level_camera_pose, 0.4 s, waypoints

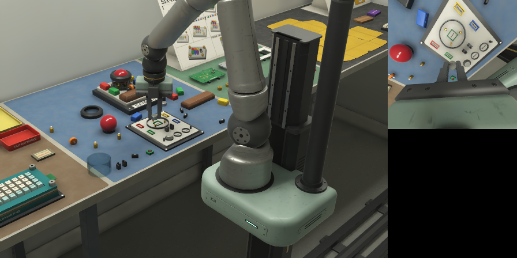R -99 801 1468, 0 100 -1, 100 0 -1, 18. Base. Camera 883, 2 50 87, 100 -3 0
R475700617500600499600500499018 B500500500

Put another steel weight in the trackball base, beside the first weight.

R492706616500600500600500500014
